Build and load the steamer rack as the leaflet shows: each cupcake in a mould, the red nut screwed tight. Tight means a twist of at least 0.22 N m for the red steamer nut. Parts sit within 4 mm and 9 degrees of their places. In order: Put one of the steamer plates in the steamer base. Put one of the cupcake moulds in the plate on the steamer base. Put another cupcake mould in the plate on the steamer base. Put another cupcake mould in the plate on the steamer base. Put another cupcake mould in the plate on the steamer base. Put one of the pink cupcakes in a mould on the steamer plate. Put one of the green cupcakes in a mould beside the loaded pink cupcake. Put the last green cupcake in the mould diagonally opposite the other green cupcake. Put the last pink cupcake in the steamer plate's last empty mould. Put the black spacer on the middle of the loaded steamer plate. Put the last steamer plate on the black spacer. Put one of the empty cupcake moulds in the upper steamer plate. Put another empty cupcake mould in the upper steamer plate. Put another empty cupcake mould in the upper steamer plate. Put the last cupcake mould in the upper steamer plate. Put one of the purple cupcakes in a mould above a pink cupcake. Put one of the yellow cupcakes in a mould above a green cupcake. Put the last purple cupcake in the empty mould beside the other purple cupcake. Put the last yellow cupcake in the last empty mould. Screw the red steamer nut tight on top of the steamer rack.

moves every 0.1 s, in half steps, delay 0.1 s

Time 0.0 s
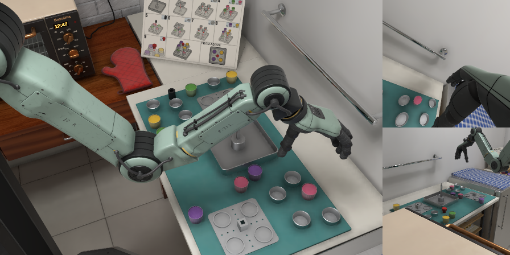C546 R563696415500600500599500514115t519487648i527625649m505626650r484626645e463687404

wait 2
Ri501500500m501500500r500488501
Ri502500500m502500500r500451492
Ri503500500m502500500r502430465
Rm502500500r503439438
Rr504471444
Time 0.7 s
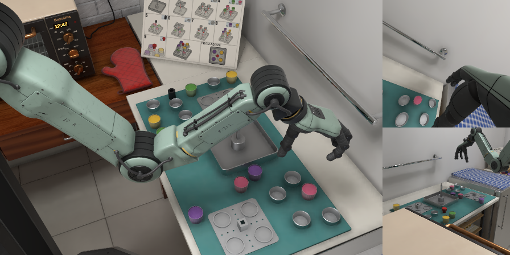C546 R564696415500600500599500514115t519487648i529625649m507626650r483577636e463687404

hold
hold
R497500500i500499500
R489504496500498500500t500504501i500494501m500496500r500500499
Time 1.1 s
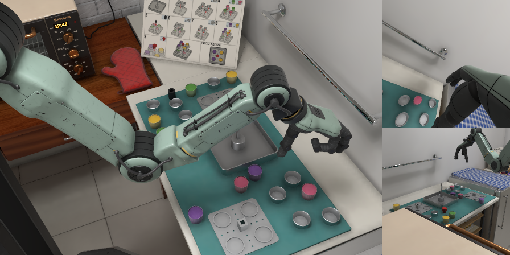C546 R563697415500600500599500514115t519487647i530625649m508626650r487548581e463687404

R478510492500496500500t500507501i500491501m500493500
R459518486500492500500t500510501i500489500m500490500
R440526481500490500500t500510500i500489500m500489500
R420534476500486500500t500510500i500490500m500489500
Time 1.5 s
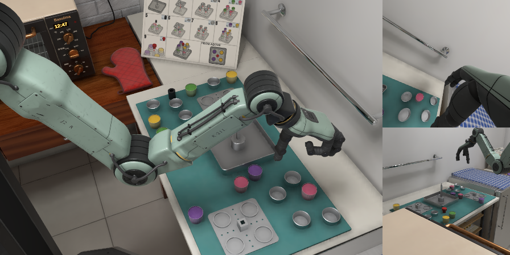C546 R557700413500600500598500518101t520496649i530613650m508617650r487548580e455692402

R408540470500484500500t500511500i500490500m500489500
R405544470500484503500t500511500i500489500m500489500
R408546470500484503500t500511500i501489500m500489500
R421544473500486503500t500511500i501489500m500489500
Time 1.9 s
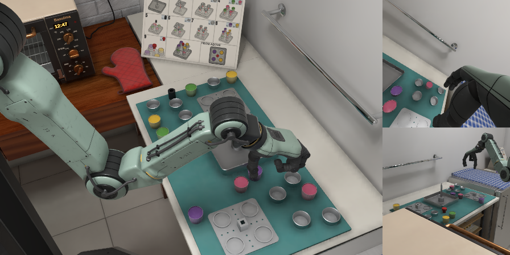C546 R539707408501600500596499528077t520507649i530602650m508605650r487548580e440698400

R436540479500490503500t500510500i500489500m500489500
R460532488501494502500t500510500i500489500m500489500
R479524493501496502500t500509500i500495500m500489500
R493514498t500509500i500496500m500495500
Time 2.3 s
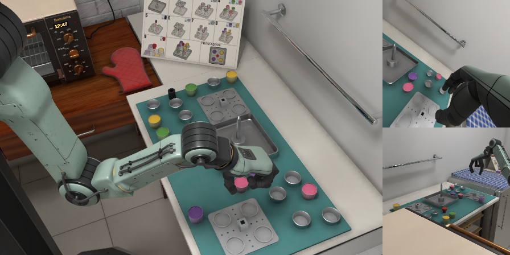C546 R524716403501600500593499536048t520521649i531586650m508589650r487548580e424703399

R499506498t500503500m500496500
Rt500503500
Ri500498500m500497500
Rt500501500i500499500m500499500
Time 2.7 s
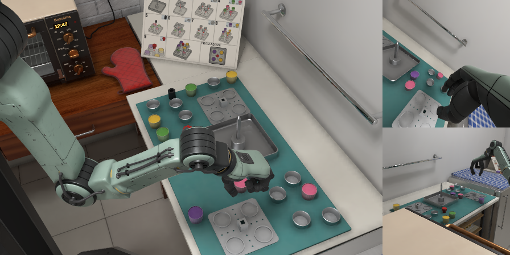C546 R524718403500600500593500537038t520527649i531584650m508584650r487548580e424703399

R500508500t500501500e500508500
R500520500i500501500m500501500e500520500
R500534500e500534500
R500544500e498540501
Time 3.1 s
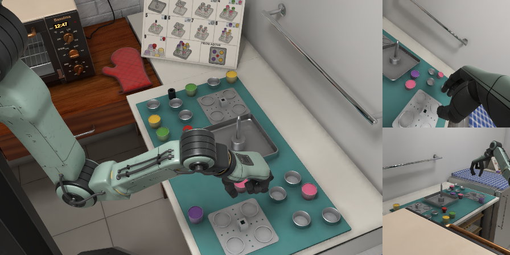C546 R524720403500600500593500537036t520528649i531583650m508583650r487548580e424705399

R500550500e496542501
R500548500e496540501
R500542500e498540501
R500538500e500540500
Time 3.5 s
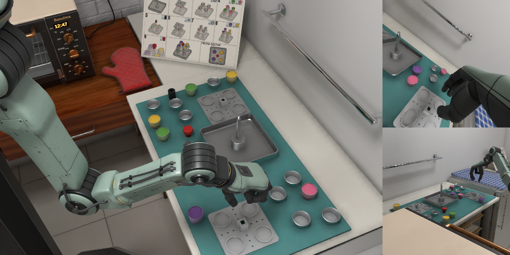C546 R524731403500600500593500537037t520528649i531584650m508584650r487548580e423714399

R501536502e500540500
R501536502e500540500
R500538500e500540500
R500540500e500540500
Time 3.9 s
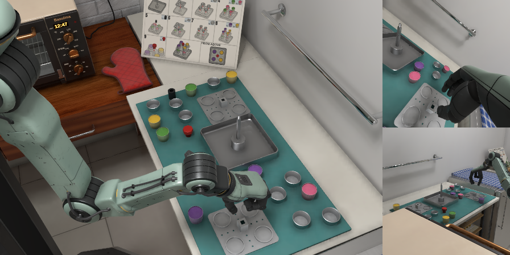C546 R524739403500600500593500537037t520528649i531584650m508584650r487548580e423723399

R500538500e500540500
R500536500e502540499
R500530500e504540499
R500516500e506528498
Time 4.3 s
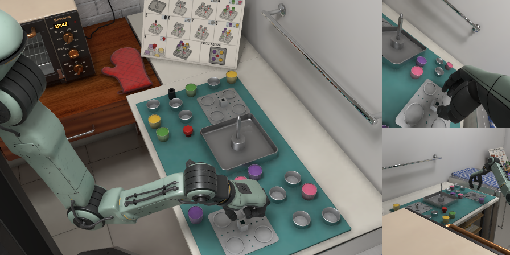C546 R524748403500600500593500537037t520528649i531584650m508584650r487548580e423732399

hold
hold
hold
hold
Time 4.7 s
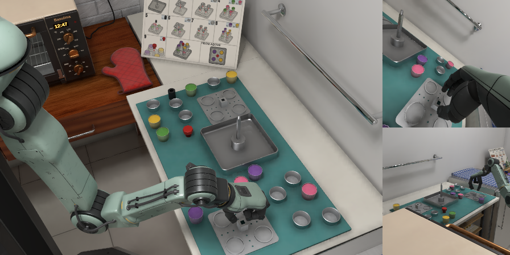C546 R524750403500600500593500537037t520528649i531584650m508584650r487548580e424735399

R500502500
R500508500
R499522498
R497534500
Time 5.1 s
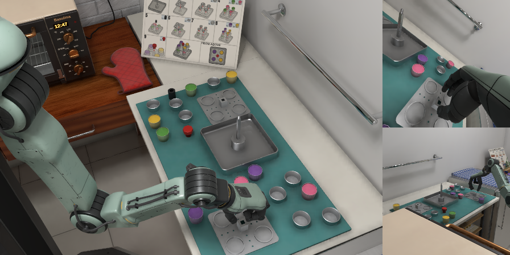C546 R524751403500600500593500537037t520528649i531584650m508584650r487548580e424735399

R500540500
R500538500
R500526500
R500514500499500498500
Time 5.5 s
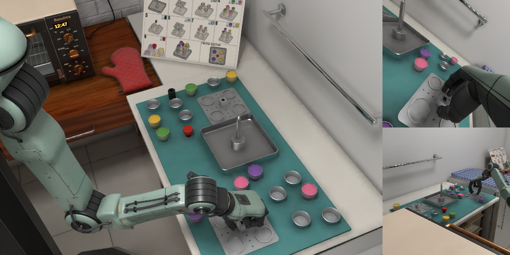C546 R523759403499600500593500537037t520528649i531584650m508584650r487548580e420736400

hold
hold
hold
Rt500504500i500496500m500497500
Rt500506500i500494500m500495500
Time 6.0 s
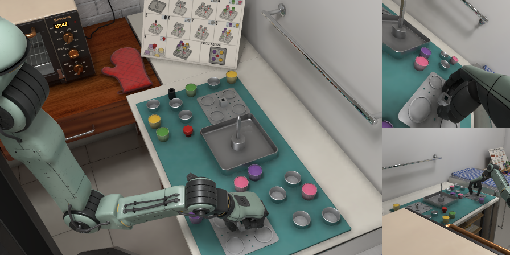C546 R524760403500600500593500537037t520528649i531584650m508584650r487548580e419736400

Rm500495500
Rt500505500i500494500m500495500
Rt500504500i500494500m500495500
Rt500504500i500494500m500495500
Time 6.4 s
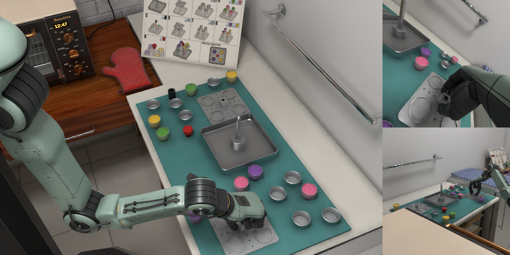C546 R524760403500600500593500537024t520535649i531577650m508578650r487548580e419736400

Rt499500500i500500499m500498500
Rt500510497i499495498m500496498r500500499
Rt502520494i498490497m500492496r500500496
Rt503528490i498485496m500488494
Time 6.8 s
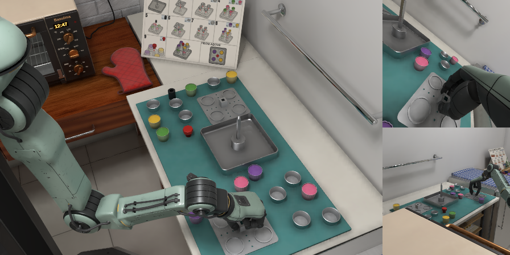C546 R524760403500600500593500537020t520537649i531575650m508575650r487548578e419736400

Ri498486495r500500496
Rt503527490i498485495m499487495r500500497
Rr500500497
Rr500500497
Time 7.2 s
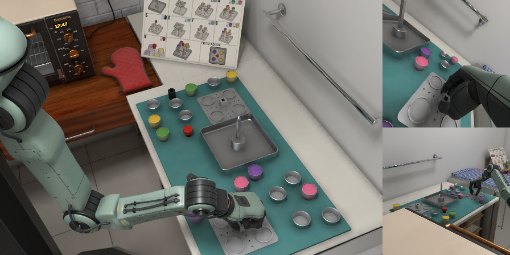C546 R524761403500600500593500537018t520537648i531574650m508575650r487548574e419736400

Rr500501497
R500494500
R500482500r500501497
R500464500
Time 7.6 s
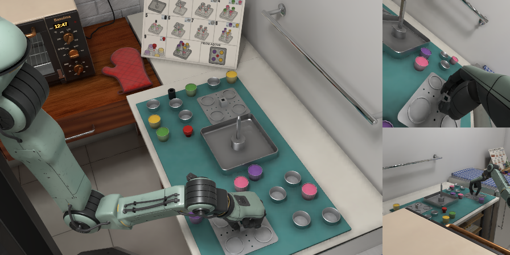C546 R524759403500600500593500537018t520538648i531575650m508575650r487549571e419736400

R500442500r500501497
R499422506
R499406516
R503404533r499502499
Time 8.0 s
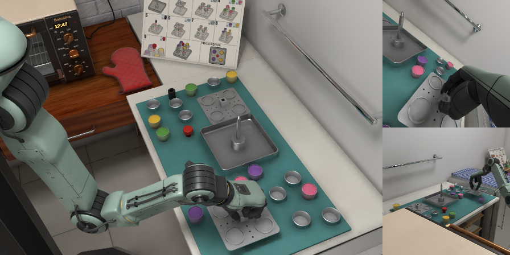C546 R523746403501600500593500537018t520538648i531575650m508575650r487550568e424735399

R503414556
R500428576
R501444593
R502460600501498502500
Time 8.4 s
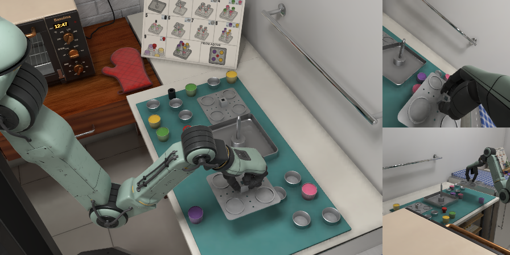C546 R524728417500600499593500537018t520538648i531575650m508575650r486552567e436732401

R501470603
R503474604
R503474604
R500474604
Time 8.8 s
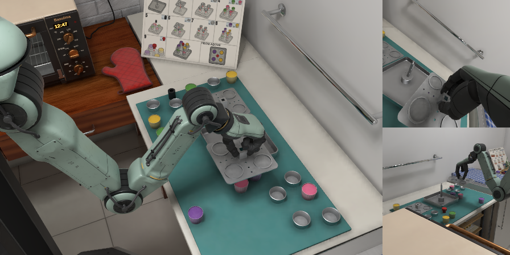C546 R525722440500600499593501537018t520538648i531575650m508575650r486552567e443729410

R500474604
R501476603
R501480603
R502490597
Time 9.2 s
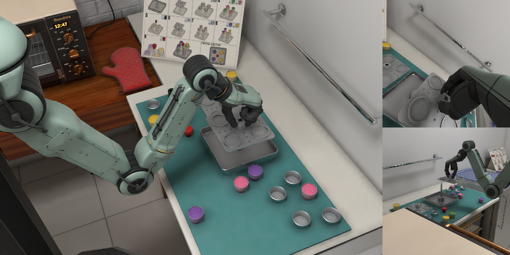C546 R525716467499600499593501537018t520538648i531575650m508575650r486552567e450724425

R501506580
R500518558502498499500
R499524528
R499520508
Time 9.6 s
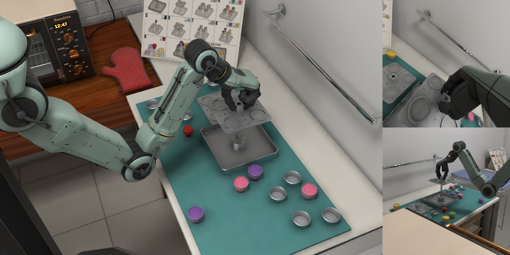C546 R525719480500600499592501538018t520538648i531575650m508575650r486552567e450722431

R499510498
R500502497
hold
hold
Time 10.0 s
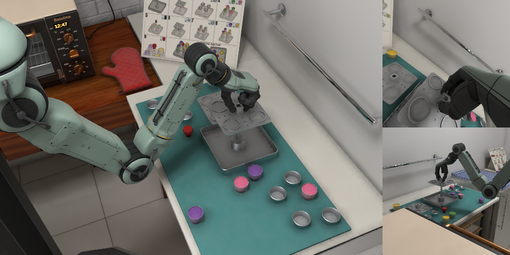C546 R525721480500600500592500538018t520538648i531575650m508575650r486552567e448723430

R502504499
R504512499500502500500
R504518499
R502522499
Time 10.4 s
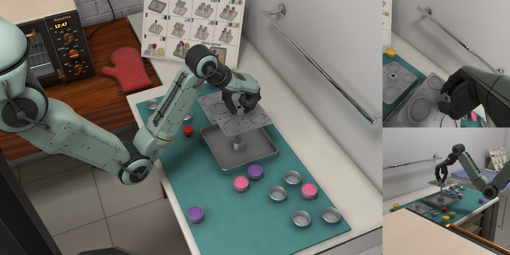C546 R526724480500600500593500537018t520538648i531575650m508575650r486552567e447724430

R499524498
R497526500
R500532500
R500540500
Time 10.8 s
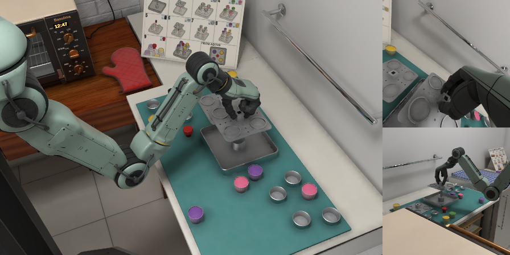C546 R526730480500600500593500537018t520538648i531575650m508575650r486552567e444726427

R500544500
R500542500
R500542500
R500542500
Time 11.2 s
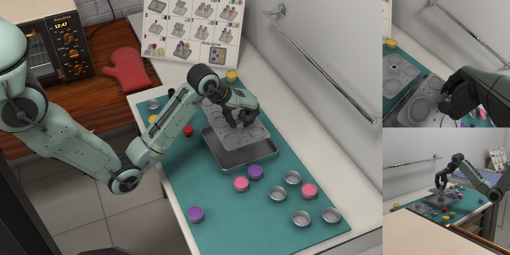C546 R526740480500600500593500537018t520537648i531574650m508574650r486552567e439729425

R499544498
R500542500
R500530500
R499518498
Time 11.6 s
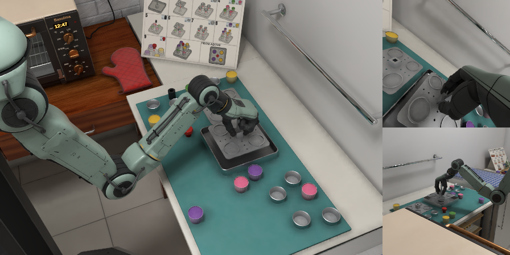C546 R526749480500600500593500537018t520537648i531574650m508575650r486552567e436730423

R500508500
R500502500
hold
hold
Rt502514496i499493498m500493497
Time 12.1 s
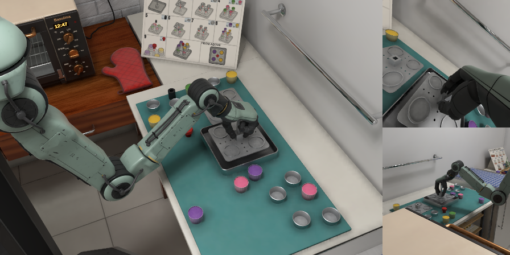C546 R526750480500600500593500537019t520537648i531574650m508575650r486552567e435731422

Rt500501500i500500501m500499500
Rt500499500i500501500m500501500
R500498500
R500490500t500500499i500501499m500501499
R500480497t500500499m500501500
R509472483500502500500t500496500i500505500m500505500r500500501
R519470465t500497500i500503500m500503500r500498504
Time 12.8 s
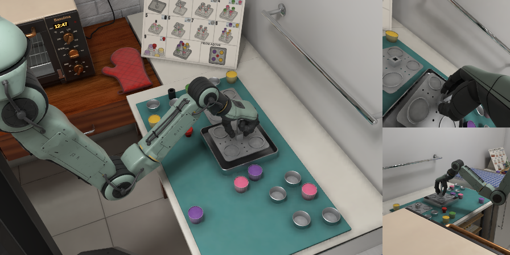C546 R526748480500600500593500537023t520535648i531577650m508577650r486552567e436730422

R531482443500504500500t500495501i500505500m500505500r500498505
R542498424498506501500t500493500i500506500m500506500r501497508
R550506418498508501500t500491500i499509500m500509500r501498507
R557508420500508500500t500490500i499510500m500510500r500499506
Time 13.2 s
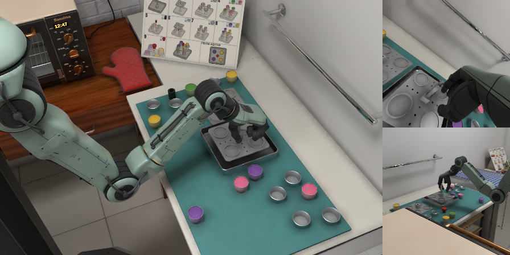C546 R533745468500600500594500534034t520530649i531582650m508583650r486550572e439730419

R568510427500506500500r500500504
R575510437499506498500i500504500
R580510446499508498500
R581510455499508498500
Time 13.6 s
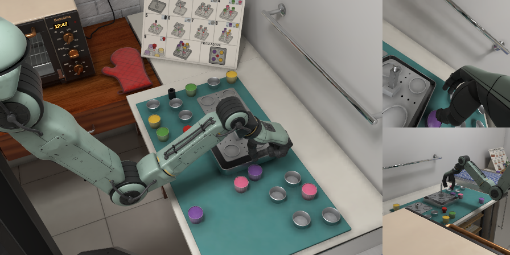C546 R549747450499600500596501529053t519520649i530592650m508592650r487549579e450726415

R570514463499506498500
R555516473500504497500
R533518484500504497500
R515516493
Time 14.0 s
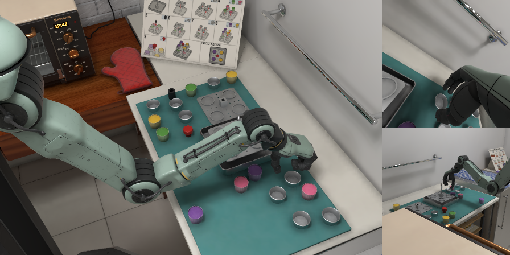C546 R563750442499600500597501525054t520520649i530592650m508592650r487549579e457723413

R504510499
hold
hold
hold
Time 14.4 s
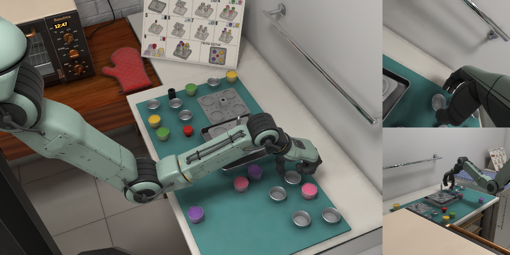C546 R565752441500600500597500524054t520520649i530592650m508592650r487549579e457722413

R501514502
R501530502
R500540500
R499538498
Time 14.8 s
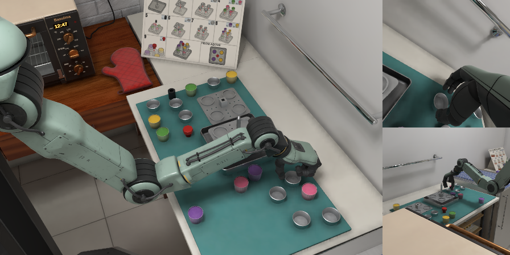C546 R565757442500600500597500524054t520520649i530592650m508592650r487549579e456723413

R499528498
R500514500t500503500i500498500m500498500
R500506500t500506500i500495500m500495500
R500504500i500495500m500495500
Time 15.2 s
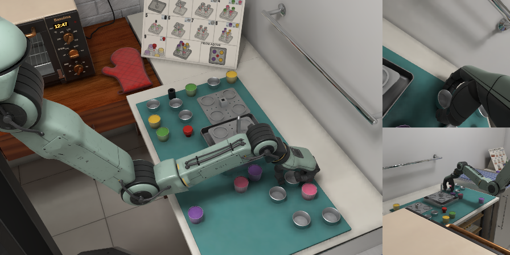C546 R565762441500600500597500524049t520522649i530590650m508591650r487549579e455724413

Rt500505500i500495500m500495500
Rt500504500i500495500m500495500
Rt500499500i500494500m500499500
R500498500t500504499i500498499m500498499
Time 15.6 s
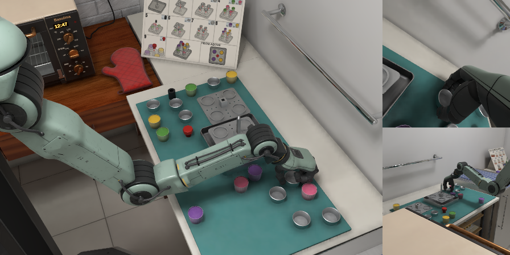C546 R565762441500600500597500524042t520525649i531585650m508586650r487549579e455724413

R500490500t501512498i500496499m500496498r500500497
R498480504t502520496i499494498m500492497
R490470513500496500500t502519496i499492499r500500496
R480464526500494500500t501519496i499490498m499490498r500500497
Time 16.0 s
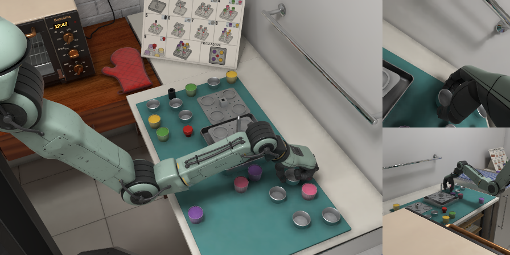C546 R564759442500600500597500524040t520527648i531585650m508586649r487549577e455724413

R466462544500490500500r500500497
R454460558500486500500r500500497
R447462566501486502500m500491497r500501497
R446466570500486503500
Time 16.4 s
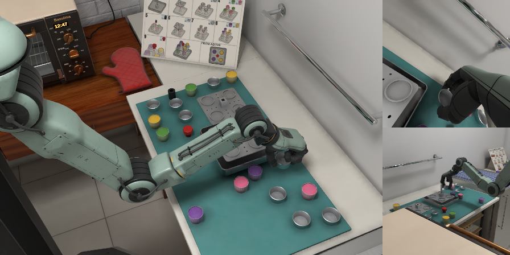C546 R556750453501600500595499533039t519527648i531585650m507585650r487549573e453725415

R447468569498484501500r500501497
R449472565501484502500
R456480557501488502500t502519496r500501497
R464490545501490502500
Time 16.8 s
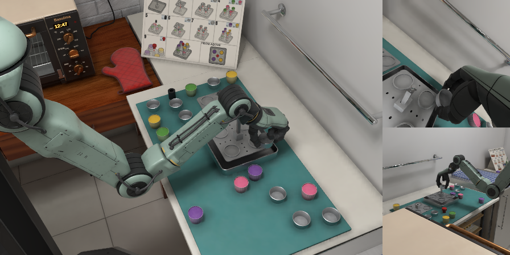C546 R544743469501600500590500544039t519527648i531585650m507585650r487550569e448726421

R476500531501492502500
R486506518
R495506506
R498502501
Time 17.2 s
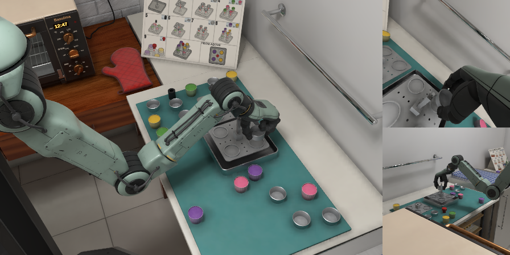C546 R540744474500600500588500547039t519527648i531585650m507585650r487551568e447726422

hold
hold
R499512498
R499522498500498500500
R499528498
